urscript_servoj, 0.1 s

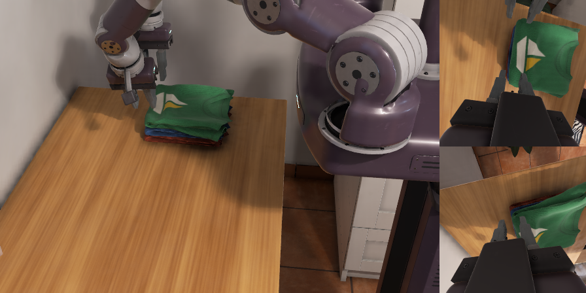R joints 18 51 22 76 6 36 68, 481 -310 885, -6 9 -99, -100 2 6, 30. L joints -32 71 0 69 -141 -39 92, 478 -176 893, -9 -41 -91, -100 1 10, 30. Torso joints 784. Base. Camera 196 883 1555, 9 -80 -59, -99 -11 0
servoj([0.3118, 0.8815, 0.3830, 1.3335, 0.1101, 0.6272, 1.1899]) # right
rq_move(174) # right
servoj([-0.5580, 1.2317, -0.0028, 1.2022, -2.4580, -0.6771, 1.6077]) # left
rq_move(175) # left
set_torso([0.784])
set_base([0.000, 0.000, 0.0000])

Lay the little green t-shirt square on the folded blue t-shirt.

servoj([0.3123, 0.8742, 0.3799, 1.3362, 0.1086, 0.6376, 1.1912]) # right
servoj([-0.5585, 1.2225, -0.0057, 1.2067, -2.4660, -0.6849, 1.6167]) # left
set_base([0.000, 0.000, 0.0003])
